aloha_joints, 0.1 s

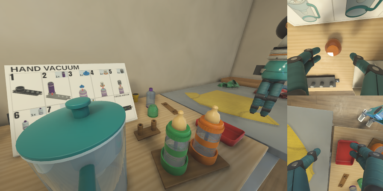R joints 86 88 -88 94 100 -72 -99, 456 -435 915, 0 0 -100, -53 85 0, 76, tips 0 -47 146, 12 46 146, -12 46 147. L joints 72 108 -120 61 -38 54 -127, 200 777 864, -1 2 -100, 27 -96 -2, 76, tips 0 47 145, 12 -46 146, -12 -46 146. Torso joints 473. Base. Head -5 21. Camera 200 -9 1065, 93 -9 -35, -10 -100 0
[1.261, 1.883, -2.103, 1.067, -0.666, 0.944, -2.222, 0.60, 0.000, 0.047, 0.145, 0.012, -0.046, 0.146, -0.012, -0.046, 0.146, 1.498, 1.534, -1.529, 1.649, 1.751, -1.257, -1.727, 0.60, 0.000, -0.047, 0.146, 0.012, 0.046, 0.146, -0.012, 0.046, 0.147, 0.473, 0.000, 0.000, 0.000, -0.096, 0.362]

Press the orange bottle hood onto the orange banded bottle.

[1.251, 1.869, -2.105, 1.045, -0.648, 0.948, -2.237, 0.60, 0.000, 0.048, 0.145, 0.012, -0.046, 0.146, -0.012, -0.047, 0.146, 1.498, 1.534, -1.529, 1.648, 1.751, -1.257, -1.727, 0.60, 0.000, -0.047, 0.146, 0.012, 0.045, 0.146, -0.012, 0.046, 0.147, 0.473, 0.000, 0.000, 0.000, -0.095, 0.361]
